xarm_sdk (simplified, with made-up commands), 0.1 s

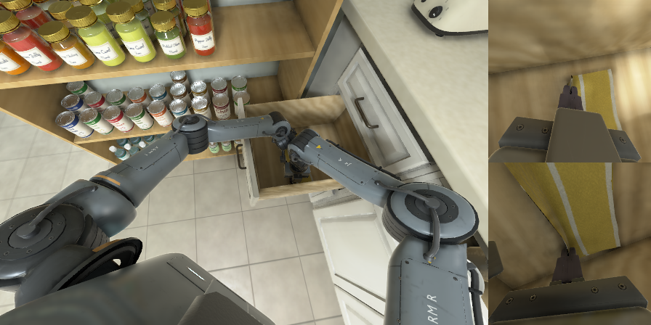R 491 -58 487, -6 -16 -99, 49 -87 11, 2. L 655 81 489, 52 12 -85, 31 -95 5, 2. Base. Head 31 69. Camera 208 29 1208, 31 19 -93, 52 -85 0
right.set_servo_cartesian([490.5, -57.5, 486.8, 173.7, 7.4, 28.4])
right.set_gripper_position(20)
left.set_servo_cartesian([654.8, 80.5, 489.1, 176.3, -31.9, 19.9])
left.set_gripper_position(20)
base.move(0.0, 0.0, 0.0)
head.move(31.4, 68.8)

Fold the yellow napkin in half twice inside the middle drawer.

right.set_servo_cartesian([490.5, -57.7, 486.4, 173.7, 7.4, 28.4])
right.set_gripper_position(47)
left.set_servo_cartesian([654.8, 80.5, 488.6, 176.6, -31.8, 19.7])
left.set_gripper_position(47)
base.move(-0.1, 0.0, 0.0)
